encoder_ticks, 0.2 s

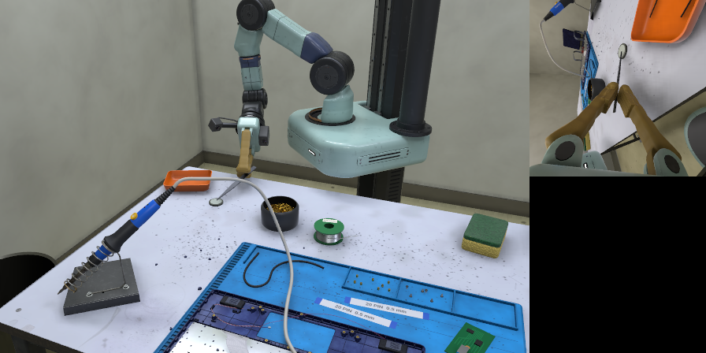R joints 46 49 138 76 63 83, 291 40 38, 43 79 -43, -21 -38 -90, 1. Torso joints 638. Camera 607 935 486, -34 -83 -44, -92 38 -1
2567,2604,3613,2915,2760,2992,1,638

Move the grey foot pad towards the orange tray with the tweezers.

2677,2605,3616,2798,2744,2993,0,638
